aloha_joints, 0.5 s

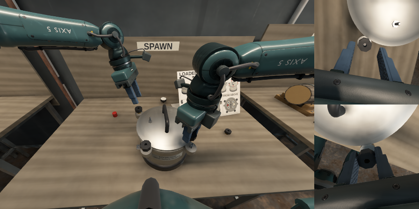R joints 122 40 -99 128 -64 85 -131, 307 -114 211, 0 0 -100, 60 -80 0, 29. L joints 127 25 -118 89 -45 72 133, 468 59 246, -4 -25 -97, -99 15 0, 41. Torso joints 293. Base. Camera 116 -4 475, 80 -4 -61, -5 -100 0
[2.221, 0.431, -2.051, 1.551, -0.784, 1.261, 2.313, 0.37, 2.124, 0.694, -1.723, 2.239, -1.110, 1.475, -2.291, 0.26, 0.293, 0.000, 0.000, 0.000]

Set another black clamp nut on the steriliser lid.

[2.220, 0.431, -2.051, 1.550, -0.784, 1.262, 2.312, 0.37, 2.119, 0.716, -1.729, 2.290, -1.124, 1.470, -2.265, 0.00, 0.293, 0.000, 0.000, 0.000]
